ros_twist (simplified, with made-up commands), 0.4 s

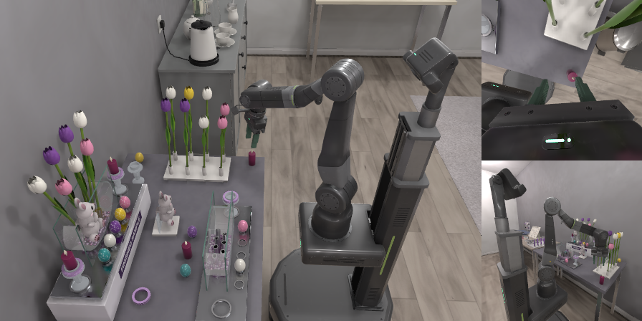R 373 -243 159, 15 2 -99, 37 -93 4, 54. Base. Camera 329 1035 1123, 5 -77 -64, -100 -6 -1

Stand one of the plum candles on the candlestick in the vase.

twist: {linear: {x: -0.008, y: -0.082, z: -0.126}, angular: {x: 0.13, y: -0.05, z: -0.26}}
gripper: {position: 0.054}
cmd_vel: {linear: {x: 0.000, y: 0.000}, angular: {z: 0.000}}
